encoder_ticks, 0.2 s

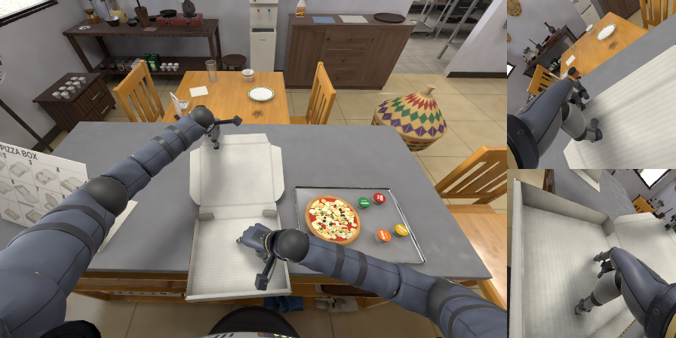R joints 23 30 -71 115 20 -59 19, 342 13 15, 0 0 -100, 56 83 0, 72, tips 15 -12 123, 15 106 124, 7 44 74, -10 40 66, -21 39 59. L joints 57 21 -56 64 27 -62 45, 726 165 127, 6 -1 -100, -99 -10 -6, 28, tips 16 -17 106, 16 -77 107, 6 -44 74, -10 -40 66, -22 -39 59. Torso joints 833. Base. Camera 127 3 680, 64 2 -77, 4 -100 0
2315,2392,1245,3362,2280,1381,2270,72,15,-12,123,15,106,124,7,44,74,-10,40,66,-21,39,59,2696,2284,1407,2777,2351,1344,2564,28,16,-17,106,16,-77,107,6,-44,74,-10,-40,66,-22,-39,59,833,0,0,2048

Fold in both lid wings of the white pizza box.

2311,2391,1243,3354,2276,1389,2268,71,15,-12,123,15,106,124,7,44,74,-10,40,66,-21,39,59,2694,2280,1407,2764,2350,1354,2561,28,16,-17,106,16,-77,107,6,-44,75,-10,-40,66,-21,-39,59,833,0,0,2048
